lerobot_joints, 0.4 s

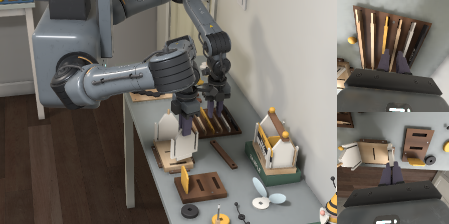R joints 119 32 -109 130 -71 16 -22, 358 -122 164, 1 0 -100, 48 -88 0, 8. L joints 105 30 -122 103 -64 8 86, 474 174 44, -1 0 -100, 97 25 -1, 22. Torso joints 524. Base. Camera 309 -1598 1165, 0 85 -53, 100 2 2
{"right_j1.pos": 118.9, "right_j2.pos": 31.7, "right_j3.pos": -109.3, "right_j4.pos": 129.9, "right_j5.pos": -71.4, "right_j6.pos": 16.0, "right_j7.pos": -22.0, "right_grip.pos": 8, "left_j1.pos": 105.4, "left_j2.pos": 30.4, "left_j3.pos": -122.3, "left_j4.pos": 103.4, "left_j5.pos": -63.5, "left_j6.pos": 7.9, "left_j7.pos": 85.6, "left_grip.pos": 24, "t1.pos": 524.2, "forward.pos": 0.0, "left.pos": 0.0, "turn_left.pos": 0.0}

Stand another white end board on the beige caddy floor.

{"right_j1.pos": 116.9, "right_j2.pos": 29.6, "right_j3.pos": -107.2, "right_j4.pos": 131.9, "right_j5.pos": -71.5, "right_j6.pos": 15.1, "right_j7.pos": -3.9, "right_grip.pos": 0, "left_j1.pos": 103.2, "left_j2.pos": 29.7, "left_j3.pos": -122.8, "left_j4.pos": 101.8, "left_j5.pos": -62.2, "left_j6.pos": 6.3, "left_j7.pos": 85.0, "left_grip.pos": 24, "t1.pos": 524.2, "forward.pos": 0.0, "left.pos": 0.0, "turn_left.pos": 0.0}
